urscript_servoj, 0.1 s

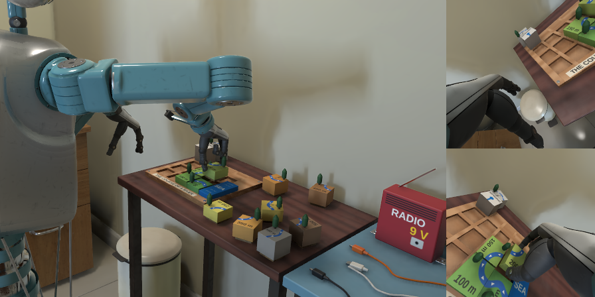R joints 115 56 -122 123 43 -63 92, 517 -249 75, 0 -1 -100, 99 -12 0, 31, tips 16 15 124, 15 77 125, 6 45 63. L joints 27 -11 -32 121 -18 -115 22, 435 44 58, -17 0 -99, -99 0 17, 96, tips 15 12 123, 21 -106 124, 4 -106 125. Torso joints 215. Base. Camera -431 -1052 559, 73 60 -33, 64 -76 5
servoj([2.0009, 0.9696, -2.1348, 2.1531, 0.7511, -1.1043, 1.5972]) # right
rq_move(173) # right
set_thumb([0.016, 0.015, 0.124]) # right
set_index([0.015, 0.077, 0.125]) # right
set_middle([0.006, 0.045, 0.063]) # right
servoj([0.4718, -0.1984, -0.5553, 2.1109, -0.3101, -2.0097, 0.3875]) # left
rq_move(0) # left
set_thumb([0.015, 0.012, 0.123]) # left
set_index([0.021, -0.106, 0.124]) # left
set_middle([0.004, -0.106, 0.125]) # left
set_torso([0.215])
set_base([0.000, 0.000, 0.0000])

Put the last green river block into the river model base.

servoj([1.9893, 0.9603, -2.1384, 2.1558, 0.7284, -1.1189, 1.6110]) # right
rq_move(213) # right
set_thumb([0.016, 0.032, 0.121]) # right
set_index([0.017, 0.060, 0.122]) # right
set_middle([0.006, 0.046, 0.063]) # right
